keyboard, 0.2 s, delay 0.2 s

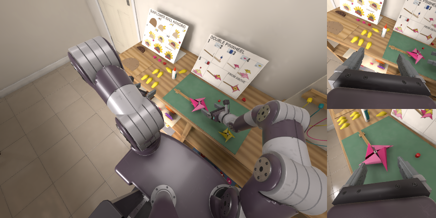R 298 709 395, -30 59 75, 93 -2 38, 88. L -98 574 447, 43 50 75, 88 -4 -47, 94. Base. Camera 796, 0 88 48, 100 0 0

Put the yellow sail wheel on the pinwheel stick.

R> d27 f11 s37 q4 x9
